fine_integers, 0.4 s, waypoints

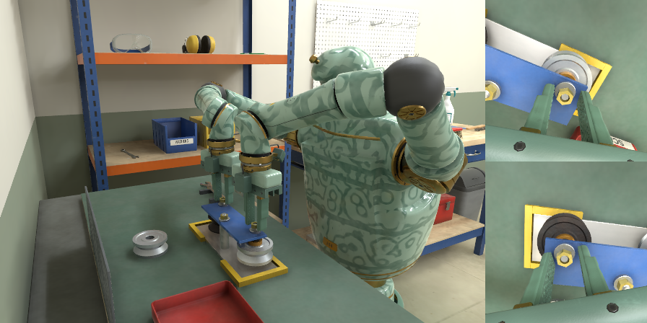R 461 -73 119, -2 1 -100, -34 94 2, 30. L 463 96 120, 0 0 -100, -17 99 0, 29. Base. Camera 822 716 446, -45 -85 -26, -88 47 0
46066,-7285,11923,5361,-30758,-199,2960,46283,9633,11990,2696,-31294,-77,2931,0,0,0

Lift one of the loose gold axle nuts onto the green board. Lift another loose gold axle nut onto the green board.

46054,-7285,11980,-8255,-30111,-148,2935,46317,9642,11964,-11015,-29371,-159,2933,6,4,-3
